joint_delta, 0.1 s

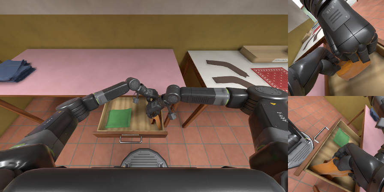R joints 74 40 -98 112 79 -50 -19, 344 -61 849, 0 -13 -99, 0 99 -13, 0, tips 16 48 121, 21 60 127, 3 55 126, -12 49 122, -28 51 109. L joints 57 19 -72 80 86 -53 -43, 446 -65 843, 0 -14 -99, 0 99 -14, 0, tips 17 -36 125, 22 -53 127, 2 -48 126, -12 -47 122, -27 -49 109. Torso joints 329. Base. Head 0 52. Camera 76 -1 1413, 61 0 -80, 0 -100 0

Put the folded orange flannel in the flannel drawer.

R508459488484480487539500t504526485i499476489m502488494r500501500l500500500 L480527517507526506458500t504462480i497523489m503512493l500500500 B500500500 E500500
